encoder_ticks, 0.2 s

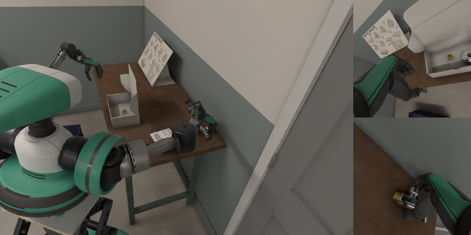R joints 94 45 -106 55 64 -56 66, 665 -451 900, -2 -1 -100, 74 -68 -1, 71, tips 15 4 124, 21 91 126, 4 89 125, -12 90 121, -27 91 108. L joints 72 29 -27 71 57 -90 -15, 642 232 1091, 0 0 -100, -84 55 0, 41, tips 15 -18 124, 21 -75 125, 4 -75 125, -13 -75 122, -28 -77 109. Torso joints 272. Base. Camera -353 -514 1771, 76 18 -63, 29 -95 8
3113,2565,841,2676,2777,1409,2801,71,15,4,124,21,91,126,4,89,125,-12,90,121,-27,91,108,2871,2382,1743,2850,2700,1026,1878,41,15,-18,124,21,-75,125,4,-75,125,-13,-75,122,-28,-77,109,272,0,0,2048

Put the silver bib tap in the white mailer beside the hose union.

3113,2565,841,2676,2777,1409,2801,62,15,9,124,21,87,126,4,84,125,-12,85,121,-27,86,109,2871,2382,1743,2850,2700,1026,1878,41,15,-18,124,21,-75,125,4,-75,125,-13,-74,121,-27,-77,109,272,0,0,2048
